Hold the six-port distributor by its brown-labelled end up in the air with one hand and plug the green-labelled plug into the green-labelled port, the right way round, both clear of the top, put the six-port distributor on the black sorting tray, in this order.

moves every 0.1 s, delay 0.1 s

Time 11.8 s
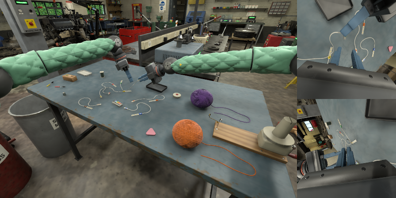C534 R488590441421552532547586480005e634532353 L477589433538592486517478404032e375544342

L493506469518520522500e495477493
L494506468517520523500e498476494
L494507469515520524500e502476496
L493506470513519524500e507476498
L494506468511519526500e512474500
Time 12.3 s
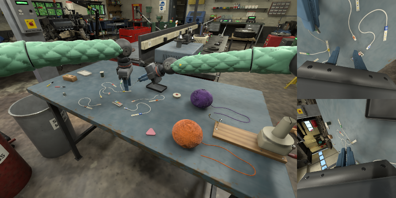C534 R488590441421552532548586480005e633533354 L473593417498599512482512402042e371531337

L493506467510520528500
L494506469507518528500
L493508474505515526500
L491511480504512523500
L489513487503509517500
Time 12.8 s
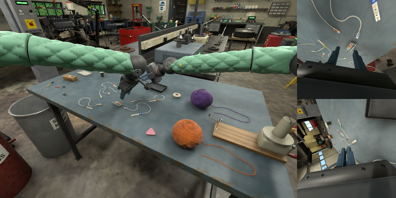C534 R488590441421551532547586480005e633533354 L469597403461586534446509416042e378517337

L488515494501506511500
L490513500500503505500e504504504
L493510502500501502500
L495505502
hold
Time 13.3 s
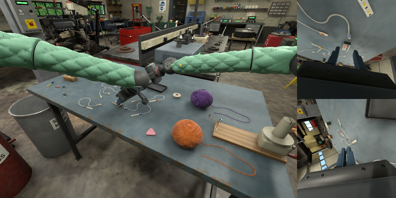C534 R488590441421551532547586480005e633533354 L465604400450577540437500422042e381516339

hold
hold
L498501500500500500496
L497504502
L494508504
L493510505500499500500
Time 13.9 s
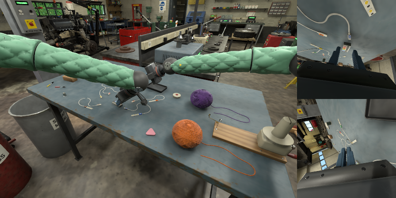C534 R488590441421551532547586480005e633533354 L464605401450577540437500422038e381517339

L492511505
L493509504
L494507502
L496503501
L498501500
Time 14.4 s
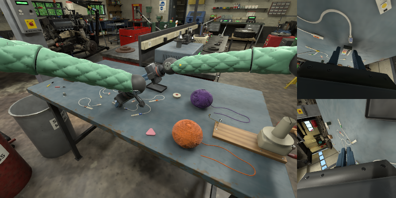C534 R488590441421552532547586480005e633533354 L461611404450577540438500422038e379520339

hold
L499499499500500500462
hold
hold
L500499499
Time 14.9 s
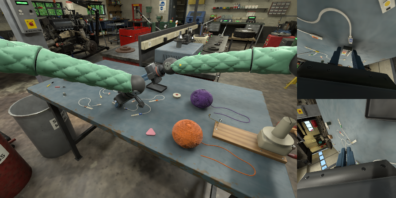C534 R488590441421551532547586480005e633533354 L460611404450577540438500422025e379521339

hold
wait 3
L499497499500500498500
L499494499498500497500
L499490499494501492500
L499487499490501487500
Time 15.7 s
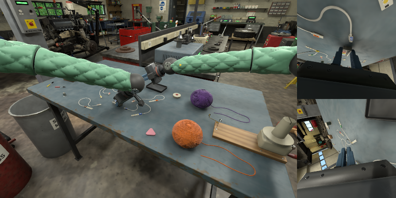C534 R488590441421551532547586480005e633533354 L460610404452579538438500422024e378521339

L497485499486500482500
L497484499483500478500e471516486
L497486500480500475500e471521486
L497487501479500474500
L496489502479500474500
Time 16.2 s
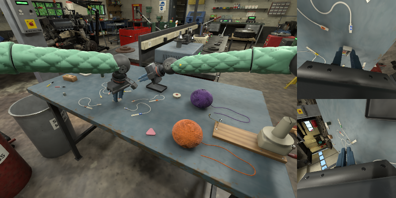C534 R488590441421552532548586480005e633532354 L460602404484598513437500422024e364525332

L496490502479500474500
L495493503479500473500
L494494504478500471500e489543499
L493498504478500472500e494542501
L493500504479500474500e500542505
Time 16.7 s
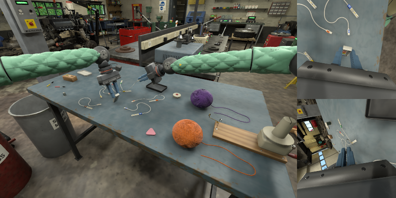C534 R488590441421552532548586480005e633533354 L457599406531592476437500422024e354543327

L494503504481500477500e502541504
L495503503484500480500e505534506
L496504501489500486500e506528506
L498502501493500491500
hold
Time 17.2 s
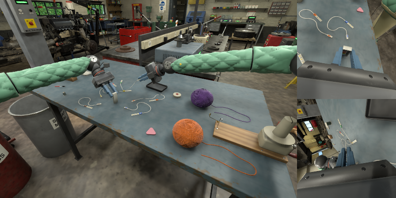C534 R488589441421552532548586480005e634532353 L455599408559566454438501422024e353558327

L500502499
hold
L500500499500500500521
L500499499
hold
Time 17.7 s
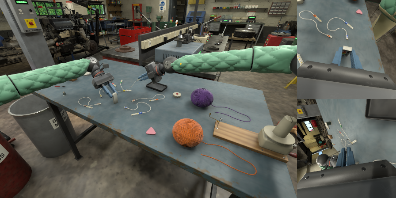C534 R488589441421552532548586480005e634532353 L455600408560564452438501422037e353561328

hold
L500499499500500501500
L500499499499498504500
L501499499498494508500
L501499498497488515500
L500499498496482521500e501474500
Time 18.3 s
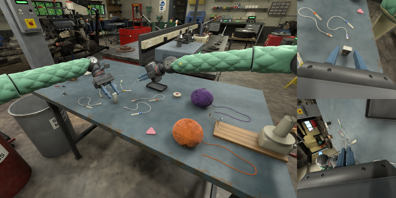C534 R488589441421552532548586480005e634532353 L455600408558566453440496420045e353559328

L500499498495476526500
L500499499495472528500
L501500499497470529500e508461502
L500499499498469527500
L500498498500468524500e511461502
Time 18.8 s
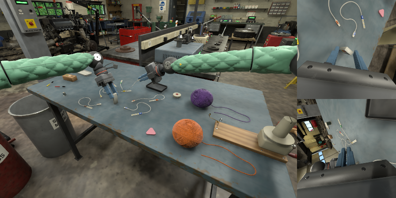C534 R488590441421552532548586480005e634532353 L455601408541586469486472405045e353543327

L500500498502468522500
L500499499504467522500
L500500499505466521500
L500499498506467518500e518466503
L500499498507471515500
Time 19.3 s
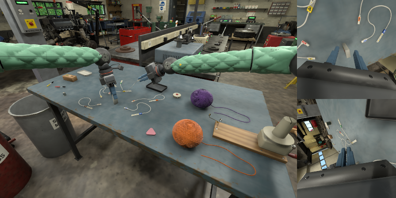C534 R488590441421552532548586480005e634533354 L455602408516598489551482416045e358524326

L500498498506478511500
L499499499504486506500
L499499499502494503500
hold
hold
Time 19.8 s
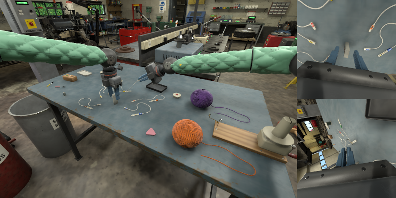C534 R488590441421552532548586480005e633533354 L455602408501600500578500437045e363513326

hold
L500499499500500500460
L500499499500500500460
L500499499500500500460
L499499499500500500471
hold
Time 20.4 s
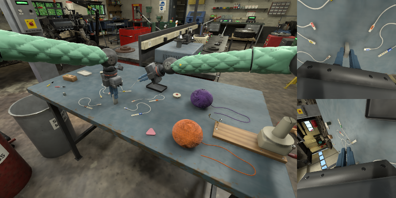C534 R488590441421552532548586480005e633533354 L455602408500600500578500437012e363513326

hold
L500497499
L500494499
L500488499500501499500
L501483501500504499500
L503482504499511497500e504502504
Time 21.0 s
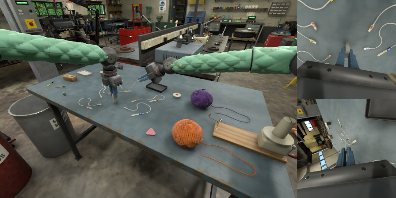C534 R488590441421552532548586480005e633533354 L455601408500600500578500437011e363513325

L506484508499519495500
L507488510499525494500
L508493512500528493500
L510495514500532491500e505523513
L510495515501534490500e507523514
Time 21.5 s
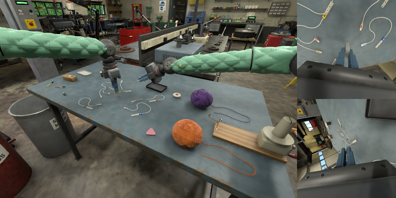C534 R488590441421552532548586480005e633533354 L458593412508600497551493414011e363516327

L510494515502535490500e507525514
L510495514503534490500e507527514
L510495515504535489500e508527514
L510495515506535488500e509527514
L510495515507534488500e510527514
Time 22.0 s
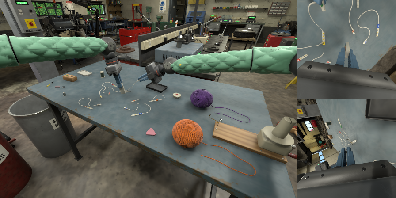C534 R488590441421552532548586480005e633532353 L463591420521597491497491400011e365527332

L511495515507533488500e512527514
L510495515508532487500e513525514
L510496515509533486500e514526514
L510495514510531487500
L511495514510530487500
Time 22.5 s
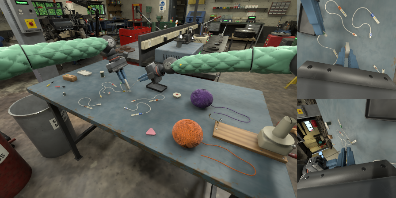C534 R488590441421552532548586480005e633532353 L468589429537592485437512423011e369538338

L511496513510527488500
L514497512509523489500e520520514
L516498509507517492500e520513512
L516499506504510495500e521509513
L513499504503505497500e516506509
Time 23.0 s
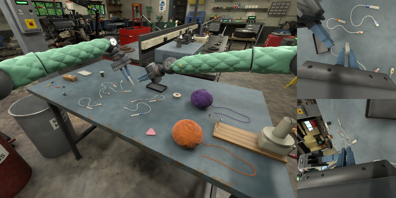C534 R488590441421552532548586480005e633532353 L475588436547586480416536460011e376548343

L509499501e512505507
L504499500
hold
hold
hold
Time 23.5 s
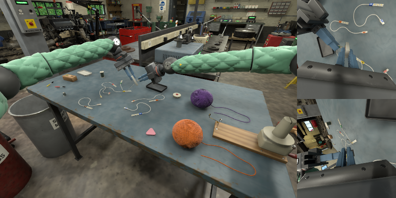C534 R488590441421552532547586480005e633532353 L479588437548586480415539465011e379548345

R498499499
R496499498500499499500
R496500498
R496500499
hold
hold
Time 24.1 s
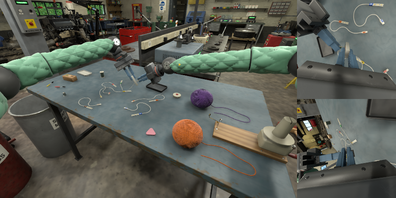C534 R486590441421552531548585480005e633533354 L479588437548586480415539465011e379549345

hold
R498499498
hold
R497500497
R496500497
R495500497
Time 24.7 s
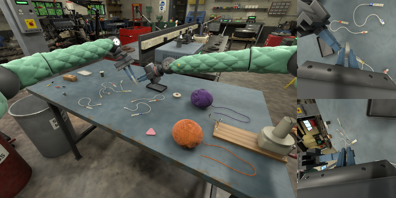C534 R486591440421552531548585480005e632532354 L479588437548586480415539465011e379549345

R495500497
R494501496
R494501496
R493501496
R493501496
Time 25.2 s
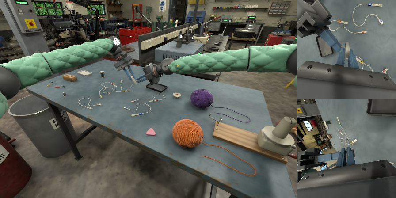C534 R485591440421552532548585480005e631531355 L479588437547586480415538465011e379548345

R493501495
hold
R494500496500499500500
R495500497
hold
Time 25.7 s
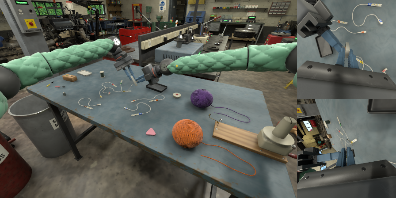C534 R484592439421552532549585480005e630530355 L478588437547586479414538465011e379548345

hold
R497499497
R498499498
R500498499
R502497499
R502497499
R502498499 L500499499
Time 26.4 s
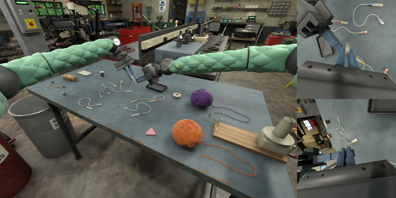C534 R484591440421552532548585481005e631531355 L479588437548586480415539465011e379548345

hold
hold
R500498499
hold
L498499499500500501513
hold
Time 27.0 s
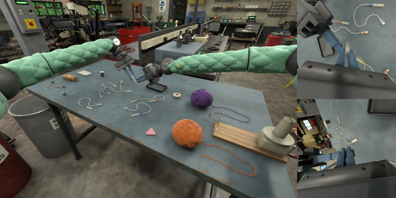C534 R484591440421552531549585481005e631532355 L479587437548585480415540465011e379549345

hold
L500499498
hold
L498496499
L496493500
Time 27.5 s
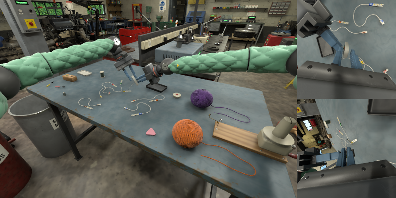C534 R485591440421552531548585481005e631532355 L479588437547586480415539465024e379548345

L492486502
R500499499501500499500 L487480503500500500516
R502499501503499497500 L479474504e501490499
R504499504506497495500e494499503 L474470504e499489499
R509500509512495489500e492494503 L469469504e497490498
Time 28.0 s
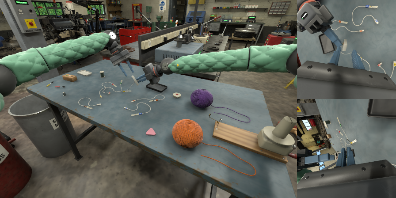C534 R485591440421553532550585482005e631531354 L474581439547586480415539465034e378545344

R513499513518492484500e491489503 L469472503e498492498
R517501517522489479500 L476479501e499495498
R520501521524487475500 L486487500e502498500
R522501522524487474500 L494494500
R521500521523486473500
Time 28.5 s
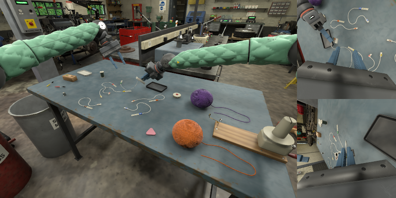C534 R494592449435565540575562522005e628524354 L461569441548586480415539465040e375540341

R521501520520485473500e484488505
R519501519518485474500e482489506
R520504518516485475500e483492506
R519507515514487478500
R517510509509492485500
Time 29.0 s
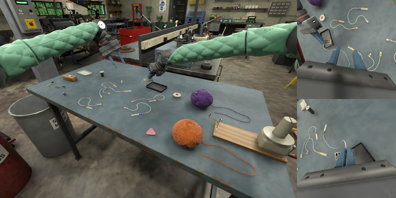C534 R504594460455575548581513557005e622515355 L461568441547586480415539465040e375540341

R513513504505495491500
R508512500502498496500 L500499498
R505508499
R502503498
hold
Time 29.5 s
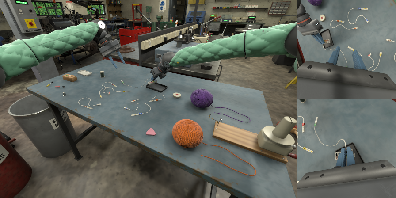C534 R509600462460576551578499562005e622515355 L461568441547586480415539465040e375540341

hold
hold
hold
hold
hold
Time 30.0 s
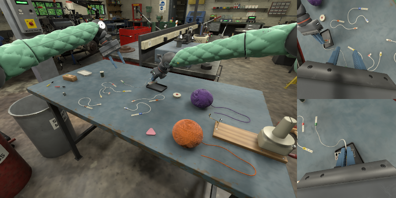C534 R509600462460576551578500562005e622516355 L461568441547586480415539465040e375540341

hold
hold
hold
hold
hold
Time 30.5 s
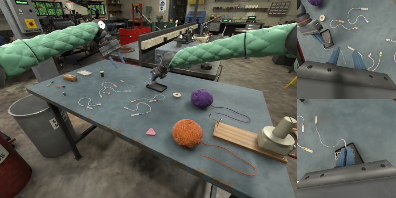C534 R509600462460576551578500562005e622516355 L461568441547586480415539465040e375540341

hold
hold
hold
hold
R501501498
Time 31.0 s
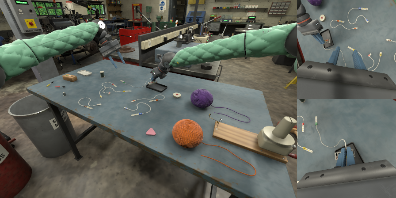C534 R509600462460576551578500562005e622516355 L461568441547586480415539465040e375540341

R503503498
R505507498
R507509498e504517504
R506509497e506523505
R505508498e505522505
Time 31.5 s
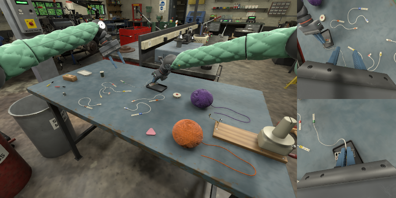C534 R511603461460576551578500562005e624518355 L461568441547586480415539465040e375540341

R502507498500499500500
R500504499
R499503499
R499501499
R500500498
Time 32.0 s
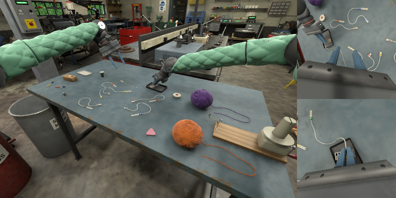C534 R512607461460576550578500563005e626523355 L461569441547586480415539465040e375540341

R500500498500500500517
hold
hold
hold
hold
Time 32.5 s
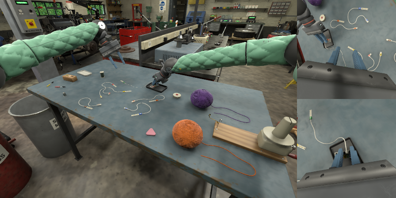C534 R512607461460576550578500563022e626524355 L461569441547586480415539465040e375540341

hold
R501495498
R502492496
R505484493
R507477489500500500522
R510467485
R513460482e514486486
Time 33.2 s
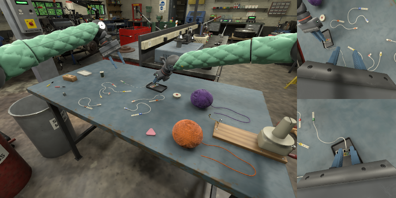C534 R514601459460576550578500563022e629521353 L461569441547586480415539465040e375540341

R513456481
R512457481
R509469486
R506479491
R503490496
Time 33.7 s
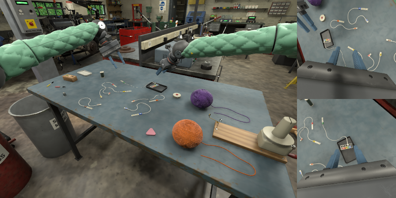C534 R521582451460576551578500563044e639514344 L461568441547586480415539465040e375540341

L499499499
hold
hold
hold
hold
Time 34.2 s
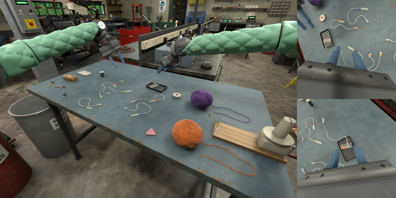C534 R522580450460576550578500563044e640513342 L461569441547586480415539465040e375540341

hold
hold
hold
hold
hold
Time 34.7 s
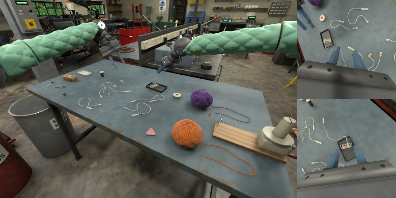C534 R522580450460576550578500563044e640513342 L461569441547586480415539465040e375540341

done
